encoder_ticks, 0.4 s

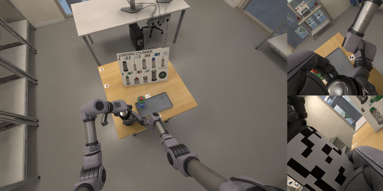R joints 12 -10 43 101 -56 -42, 427 101 969, -10 99 -5, 99 10 0, 43, tips 14 15 122, 23 76 124, 5 70 124, -13 75 121, -36 86 107. L joints 11 2 94 -142 96 108, 434 76 1093, 0 0 -100, -19 98 0, 67, tips 14 -6 125, 24 -87 126, 5 -88 125, -12 -43 56, -28 -40 51. Torso joints 711. Base. Head -11 66. Camera 219 -12 1802, 40 -8 -91, -20 -98 0
2189,1937,2537,3203,1406,1569,43,14,15,122,23,76,124,5,70,124,-13,75,121,-36,86,107,2169,2066,3121,433,3135,3274,67,14,-6,125,24,-87,126,5,-88,125,-12,-43,56,-28,-40,51,711,0,0,2048,1919,2797

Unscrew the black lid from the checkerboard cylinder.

2180,1934,2559,3185,1413,1591,45,14,15,122,23,78,124,5,71,124,-13,77,121,-36,87,107,2217,2140,3082,475,3065,3391,53,18,-48,116,22,-66,124,5,-66,121,-12,-43,56,-28,-40,51,712,0,0,2048,1919,2796
